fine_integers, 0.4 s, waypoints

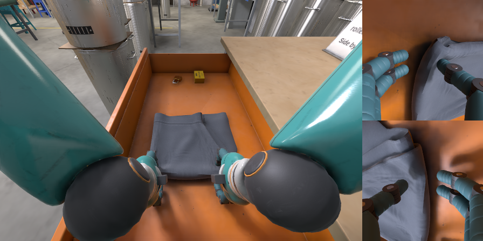R 318 -104 674, 39 0 -92, -92 -6 -38, 39, tips 0 -29 146, 12 27 147, -12 27 147. L 313 69 672, 39 1 -92, 92 7 39, 38, tips 0 28 146, 12 -27 146, -12 -27 147. Base. Head 0 48. Camera 187 0 1032, 67 0 -74, 0 -100 0
31816,-10412,67352,-20690,19497,-4188,3881,0,-2868,14552,1151,2728,14684,-1152,2718,14700,31312,6893,67180,19202,20674,4008,3837,0,2827,14558,1152,-2717,14632,-1151,-2724,14695,0,0,0,7,8375

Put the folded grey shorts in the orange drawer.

29816,-10413,67352,-21479,20295,-2832,3839,0,-2846,14549,1151,2695,14677,-1151,2682,14692,29312,6892,67180,19990,21517,2743,3898,0,2846,14526,1152,-2687,14627,-1151,-2793,14630,-40,-2,-3,7,8371
